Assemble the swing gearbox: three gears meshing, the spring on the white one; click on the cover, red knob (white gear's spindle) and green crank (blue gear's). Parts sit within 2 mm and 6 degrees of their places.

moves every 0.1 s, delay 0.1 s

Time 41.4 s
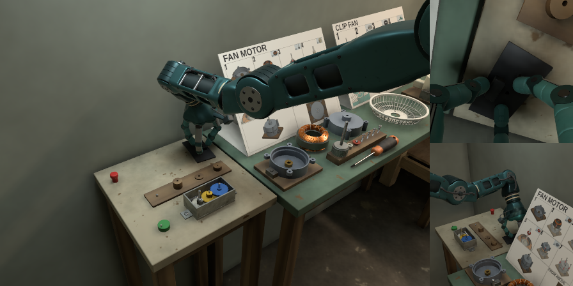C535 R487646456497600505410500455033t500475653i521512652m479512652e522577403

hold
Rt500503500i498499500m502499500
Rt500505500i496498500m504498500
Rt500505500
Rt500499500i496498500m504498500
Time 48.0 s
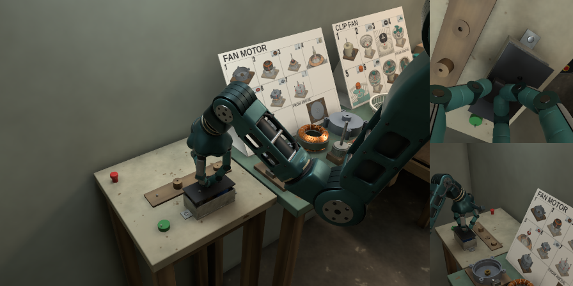C535 R493635403494600496557500418006t500478652i506503651m495503651e556613366

R500504499
R500502499
hold
hold
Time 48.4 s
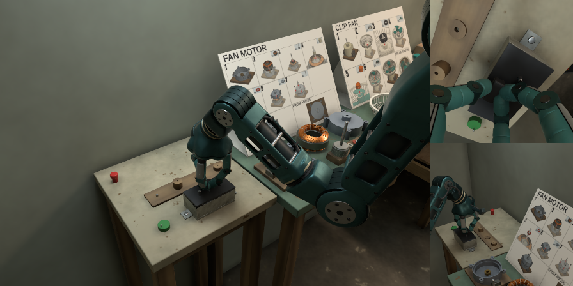C535 R493637403494600495557499418006t500478652i506503651m495503651e557613365

R500500501
R500500502
hold
R500501501501500500500
R500502500502500500500
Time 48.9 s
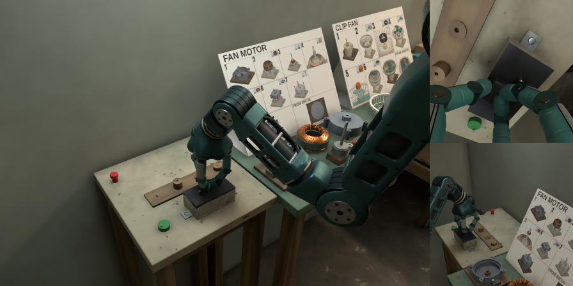C535 R493637403494600495557500418006t500478652i506503651m495503651e557613365

R500503500503500500500
R500504500
R500505500
R500506500
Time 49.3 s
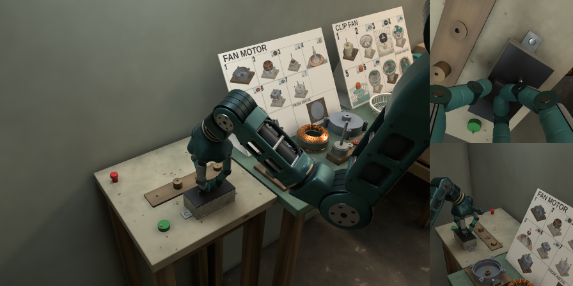C535 R493638402494600499557502418006t500478652i506503651m495503651e558614364

hold
hold
R500503500
R500501500
R500499500500500500500
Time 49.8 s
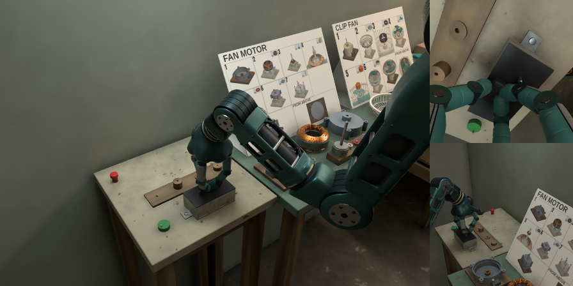C535 R493638402494600499557502418006t500478652i506503651m495503651e558614364

R500498500
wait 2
Rt500511496i487493492m513493492
Rt500499500i499500500m501500500
Ri501500500m499500500
Rt500499499i501501499m499501499
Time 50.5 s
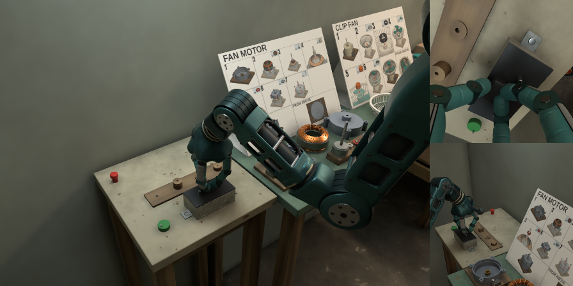C535 R493637402494600499557502418010t500476652i507504652m493504652e558614364

Rt500499499i501501499m499501499
hold
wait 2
R500498501t500501501
R500495501t500503501
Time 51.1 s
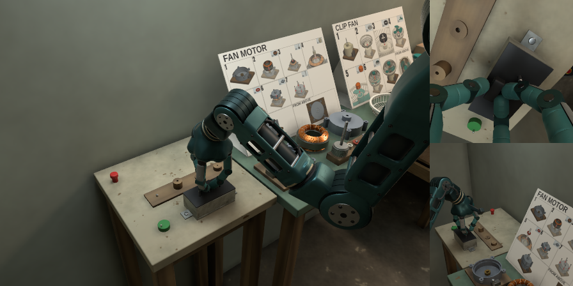C535 R493637402494600499557503418013t500475651i508505651m492505652e558614364

R500493500t500504500
R500493500t500505500
R500495500i506503501m494503501
Ri508505501m492505501
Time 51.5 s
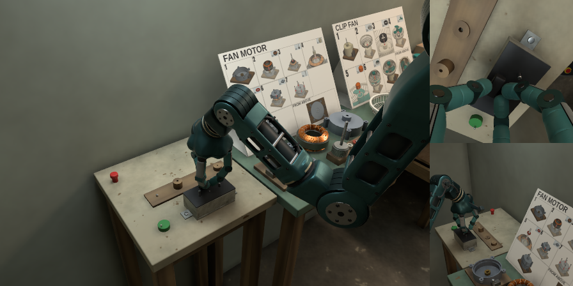C535 R493634403494600499557503418010t500479652i508505651m492505651e557613365

hold
Rm495503500
Rt500499500
R497498501t500496500i504502500m496502500
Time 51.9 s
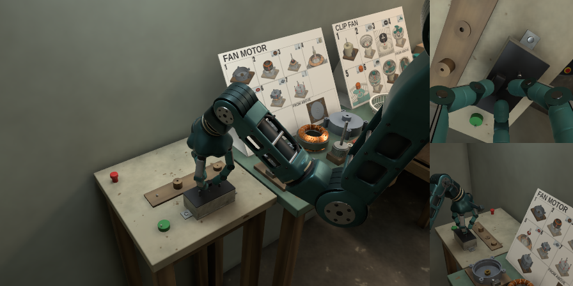C535 R493634403494600499557503418021t500481652i516509652m484509652e557613365

R493495502501499500500
R484494504502498500500
R473494507502497500500
R463495510502496500500
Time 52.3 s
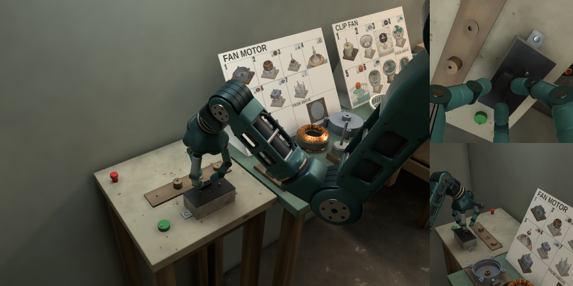C535 R490632404494600500559504419028t500477652i519511652m481511652e553612366

R457497513503495500500
R454499514504495501500
R452501513504495501500
R452502513503495501500
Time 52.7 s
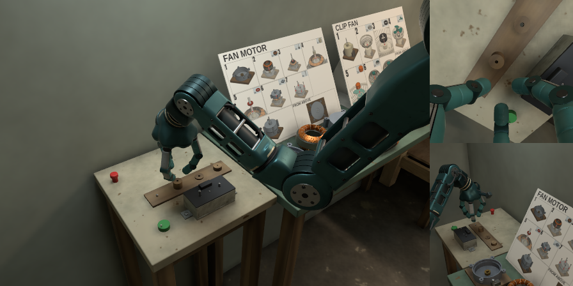C535 R472631409494600504564507423029t500477652i520511652m480511652e540606371

R453503514503494501500
R453504514504494502500
R453506514504495502500
R457508512504495501500
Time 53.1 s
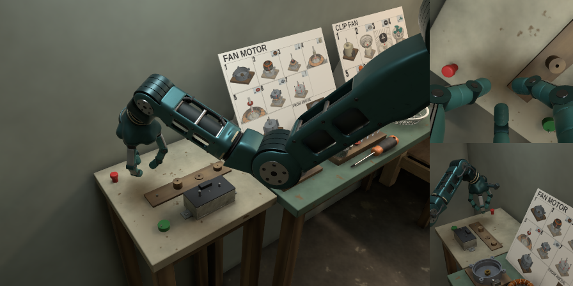C535 R450632415493599508570510430029t500477652i520511652m480511652e525597376

R463510511503496501500
R472511509503497502500
R483510506502497502500
R492508503
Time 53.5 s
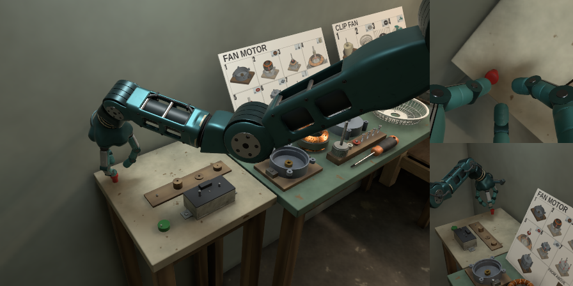C535 R434636420493599512574514435029t500477652i520511652m480511652e514584379

hold
hold
hold
hold
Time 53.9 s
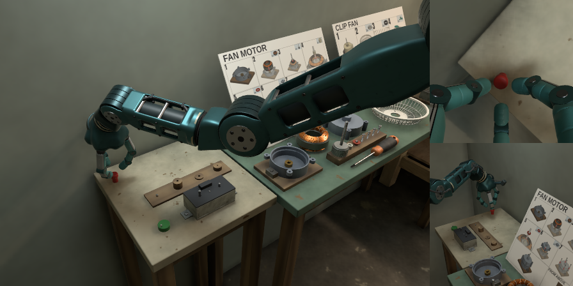C535 R432638421491599513575515436029t500477652i520511652m480511652e512583380

R499507501
R499514502
R499516503
R499514503
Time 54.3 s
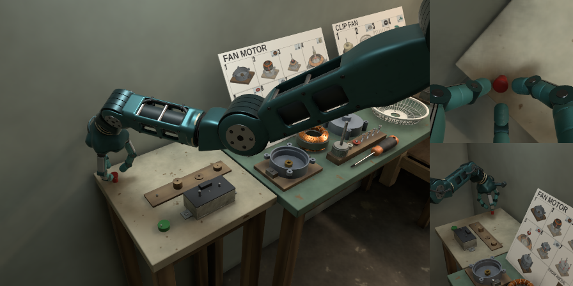C535 R432642422491599513575515436029t500477652i520511652m480511652e512582380

R499508501
hold
hold
R500500500
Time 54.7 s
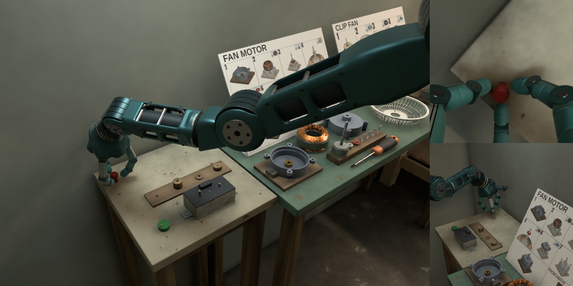C535 R431645422491599513575515436029t500477652i520511652m480511652e511580381

hold
hold
Rt500502500i498499500m502499500
Rt500504500i496498500m504498500
R500500500t500504500
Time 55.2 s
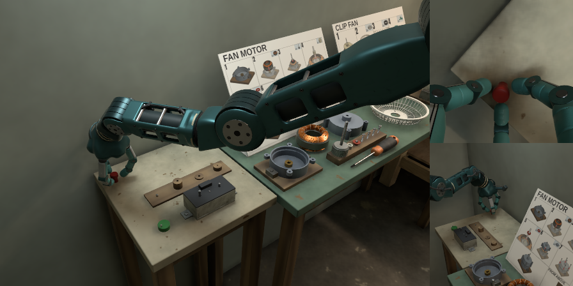C535 R431645422491599513575515436027t500478652i519511652m481511652e511580381

Rt500504500i496498500m504498500
Rt500504500i496498500m504498500
Rt500504500i496498500m504498500
Rt500501500i499499500m501499500
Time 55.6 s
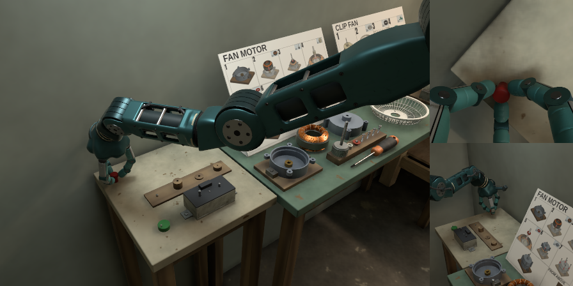C535 R431645422491599513575515436018t500483652i515509653m485509653e511580381

Rt500506497i491495495m509495495
Rt500512494i483490490m517490490
Rt500516491i479488486m521488486
R500499500
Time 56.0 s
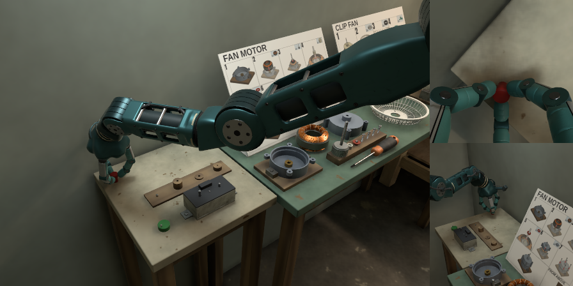C535 R431646422491599513575515436015t500484652i514508652m487508652e511580381

R501494499
R502488498
R501486498
R501487499
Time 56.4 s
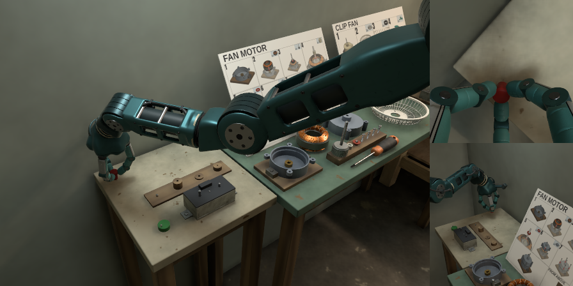C535 R432642422491599513575515436014t500485651i513508652m487508652e512582380

R501493499
hold
hold
hold
R502492499
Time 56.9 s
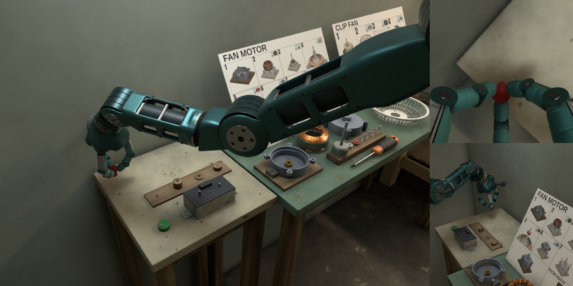C535 R432640421491599513575515436014t500485651i513508652m487508652e512583380

R507485497
R518480492
R530478487499500499500
R539479483
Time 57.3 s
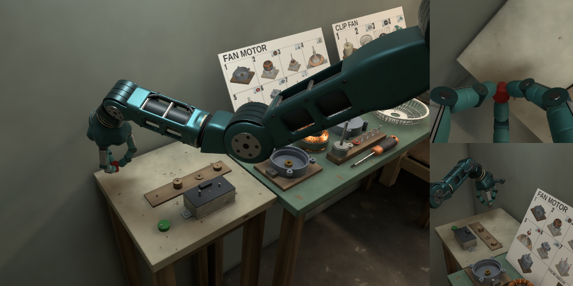C535 R436634420491599513575515436014t500485651i513508652m487508652e516587378

R546483480
R549487478499500498500
R549489478
R549492478498500498500
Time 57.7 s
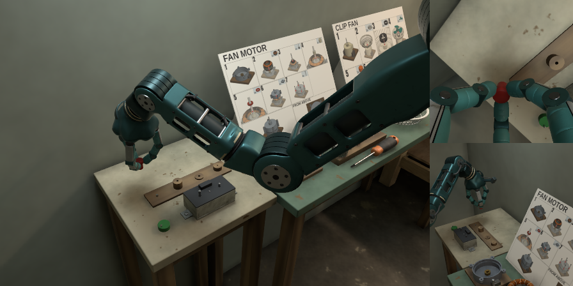C535 R455626411491599512575515436014t500485651i513508652m487508652e529600373

R549495478498500498500
R548497479
R546500480499500498500
R537504484
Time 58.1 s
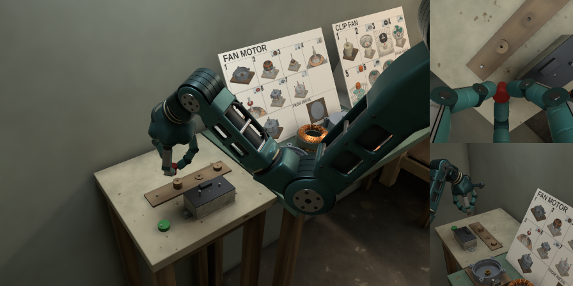C535 R476623402492599511576513436014t500485651i513508652m487508652e543609367

R526507489499500498500
R514511494
R504513498
R500514500
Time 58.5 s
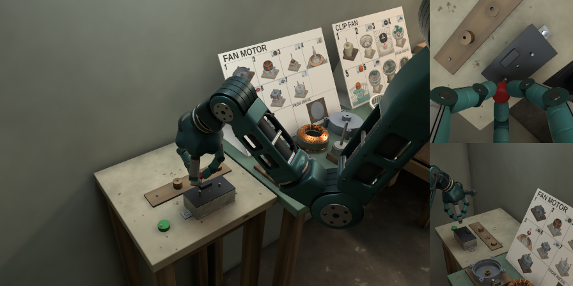C535 R488626396493599510576511436014t500485651i513508652m487508652e554613363

R499514500
R500512500
R500510500
R500508500
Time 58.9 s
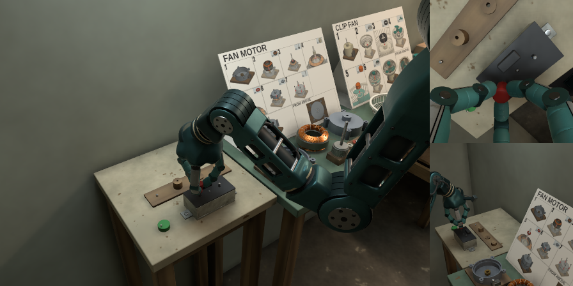C535 R488632396494599509576510436014t500485651i513508652m487508652e557613362

R500506500
hold
hold
R500502501
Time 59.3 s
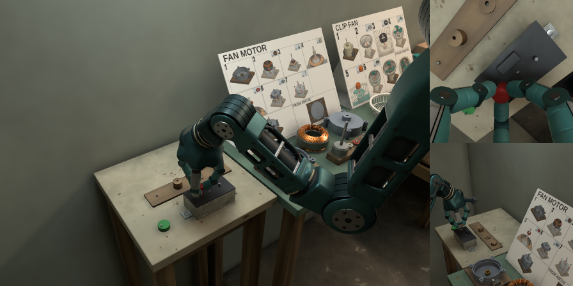C535 R488633396494599510576511436014t500485651i513508652m487507652e558614362

R500500501
R500499500
R500498500
R500497500
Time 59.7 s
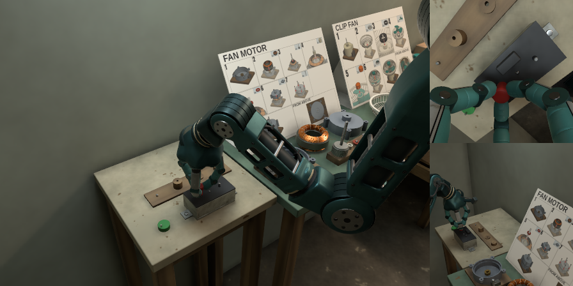C535 R488633396494599509576511436014t500485651i513508652m487507652e558614362

hold
hold
Rt500508496i490494494m510494494
Rt500499500i499500500m501500500
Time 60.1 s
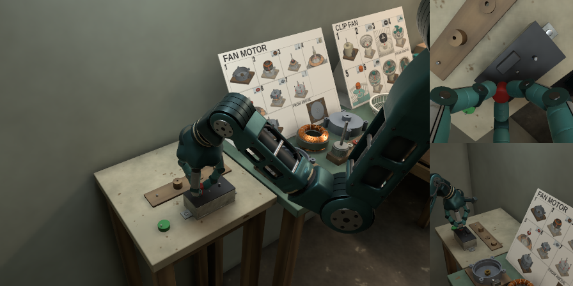C535 R488633396494599509576510436014t500484651i513508652m487508652e557614362

Ri501500500m499500500
R500499500t500499500i501501500m499501500
Rt500498499i501501499m499501499
Ri502501499m498501499
Rt500497500i502501500m498501500
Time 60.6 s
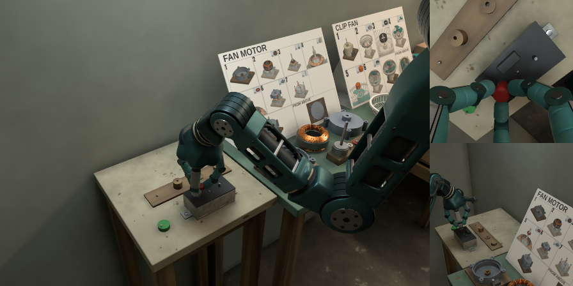C535 R488632396494599509576511436019t500482652i515509652m485509652e557614362

Ri503502501m497502501
R500499500t500498501m497502501
R500496500t500498501
R500494500i501501500
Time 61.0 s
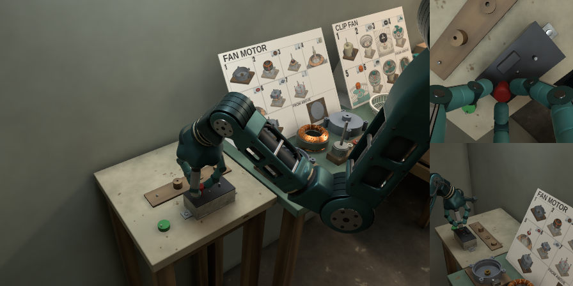C535 R488632396494599509576511436025t500479652i518510652m482510652e557614362

R500494500
R500496500
R500498500
hold
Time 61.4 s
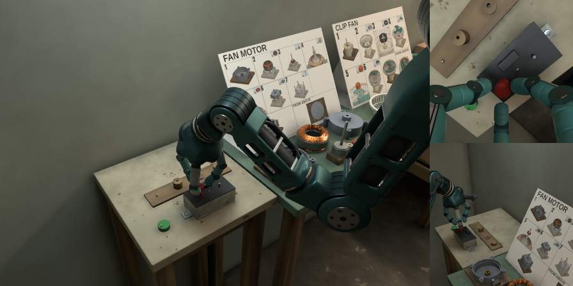C535 R488630396494599509576511436028t500478652i519511652m481511652e556613363

hold
R496496498499502500500t500497500i503502500m497502500
R491493495498504500500t500496500
R483496488498505499500
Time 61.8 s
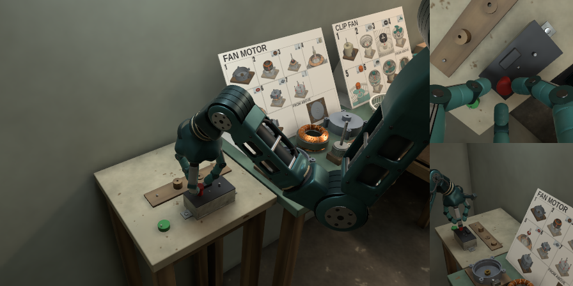C535 R487629396494599509574510434031t500476652i520512652m480512652e555613363

R474501483498507498500
R468509479496509498500
R466517477496511498500
R472522481497510498500
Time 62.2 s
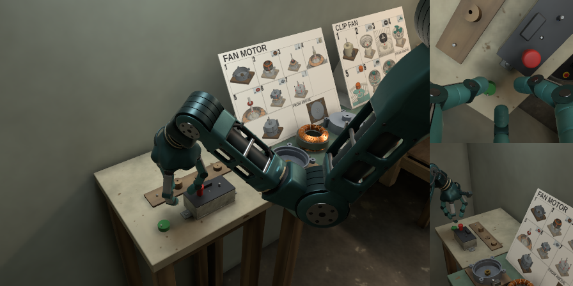C535 R475631388498600504566505425035t500474652i522513652m478513653e545610362

R480524487497508499500
R489520494497506500500
R496514498498504500500
R500508499
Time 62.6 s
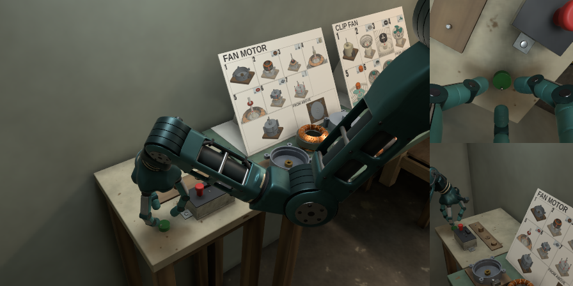C535 R468640383500600500557500418035t500474652i522513652m478513653e539607361

hold
R500500500
hold
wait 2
R501507500
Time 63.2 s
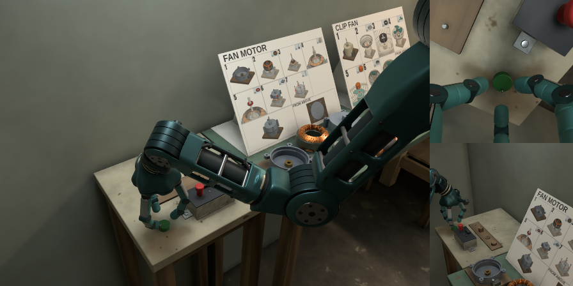C535 R468642382500600500557500418035t500474652i522513652m478513653e539607360

R501514500
R500516500
R500514500
R500508500
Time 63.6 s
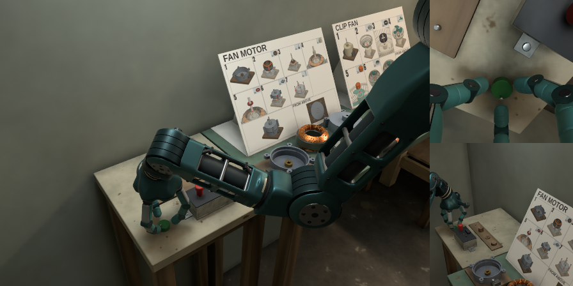C535 R468646383500600500557500418035t500474652i522513652m478513653e540608360

hold
hold
Rt500505500i496498500m504498500
hold
Rt500505500i496498500m504498500
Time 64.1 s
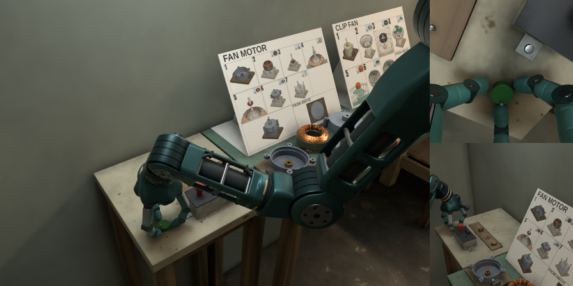C535 R468648382500600500557500418033t500475652i522512652m478512652e541608360

Rt500505500i496498500m504498500
Rt500505500i496498500m504498500
R500501500t500502499i497498499m503498499
Rt500507497i490494495m510494495
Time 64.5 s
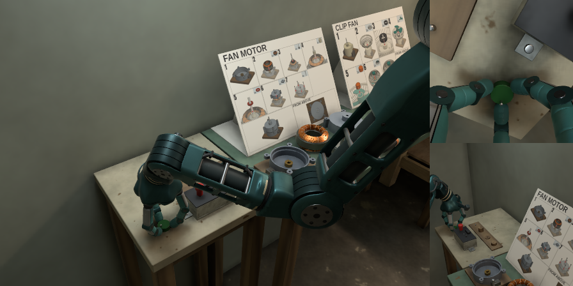C535 R468648382500600500557500418025t500480653i518511653m482511653e541608360

Rt500512494i484491491m516491491
Rt500513493i482490490m517490490
hold
hold
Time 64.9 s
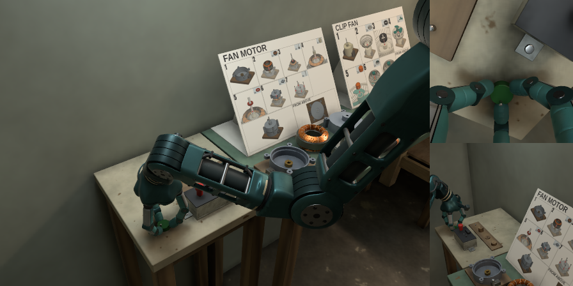C535 R468648383500600500557500418022t500481652i517510652m483510652e541608360

hold
R500494500
R500488500
R500485500
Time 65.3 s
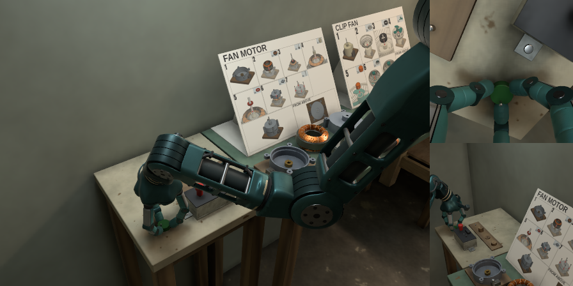C535 R468648382500600500557500418022t500481652i517510652m483510652e541608360

R500486500
R500492500
hold
R500500500
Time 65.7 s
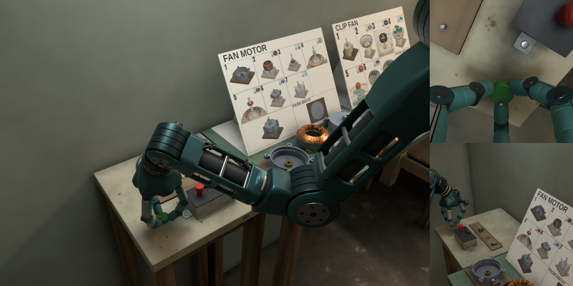C535 R468642382500600500557500418022t500481652i517510652m483510652e539608360

hold
R500499500
R501493501
R503486502500501500500
R510479507
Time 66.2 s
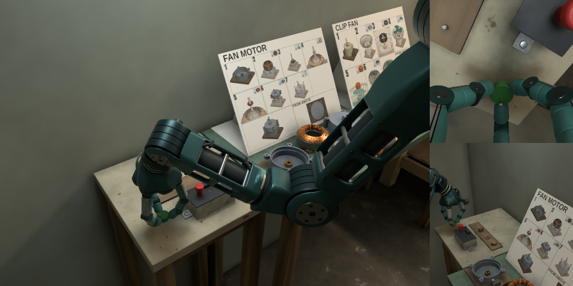C535 R468640383500600500556500417022t500481652i517510652m483510652e539607360

R518475513500501499500
R528476519500502499500
R536480524500502499500
R540486528500502498500
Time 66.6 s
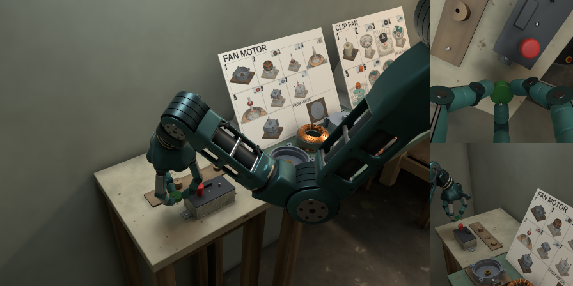C535 R478630389500600500554500416022t500481652i517510652m483510652e540608363

R540491528500503498500
R537497526
R532502522500501499500
R522507515500501499500
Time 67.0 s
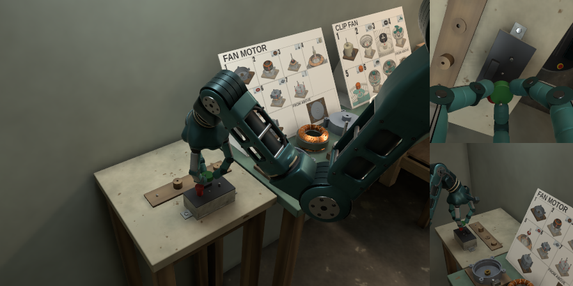C535 R495627401502600500552499414022t500481652i517510652m484510652e549611366

R513510509501501499500
R506512504
R501513501
R499512500
